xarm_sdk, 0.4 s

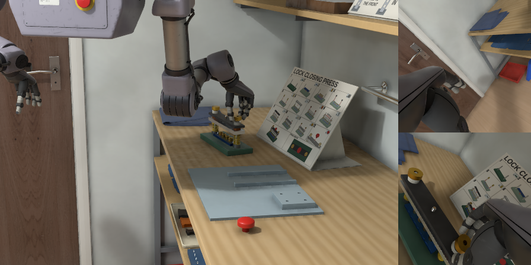R 542 -317 129, -2 -1 -100, 86 -52 -1, 34, tips 15 22 124, 23 72 125, 5 72 125, -11 41 64, -27 37 58. L 320 340 175, 0 0 -100, -100 0 0, 96, tips 15 12 123, 26 -105 124, 5 -106 125, -16 -106 122, -40 -102 103. Base. Camera -1298 -578 589, 94 20 -27, 21 -98 1
right.set_servo_cartesian([542.0, -317.3, 129.3, -179.4, 1.1, 58.8])
right.set_gripper_position(303)
right.move_thumb(15.0, 22.4, 124.4)
right.move_index(22.7, 71.6, 125.4)
right.move_middle(5.0, 71.7, 125.0)
right.move_ring(-11.4, 40.8, 64.0)
right.move_little(-27.0, 37.4, 58.4)
left.set_servo_cartesian([319.9, 340.2, 174.8, -180.0, 0.0, -90.0])
left.set_gripper_position(850)
left.move_thumb(15.0, 12.0, 123.1)
left.move_index(25.9, -105.4, 124.4)
left.move_middle(5.0, -106.2, 125.3)
left.move_ring(-16.1, -106.4, 121.7)
left.move_little(-39.7, -102.0, 103.2)
base.move(0.0, 0.0, 0.0)

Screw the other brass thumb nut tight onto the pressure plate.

right.set_servo_cartesian([540.7, -318.3, 128.9, -179.4, 0.1, 110.0])
right.set_gripper_position(307)
right.move_thumb(15.0, 21.6, 124.4)
right.move_index(22.3, 71.7, 125.4)
right.move_ring(-11.6, 40.6, 65.7)
right.move_little(-27.5, 37.2, 58.8)
left.set_servo_cartesian([320.1, 339.9, 174.7, -179.9, 0.1, -90.0])
base.move(0.0, 0.1, 0.0)
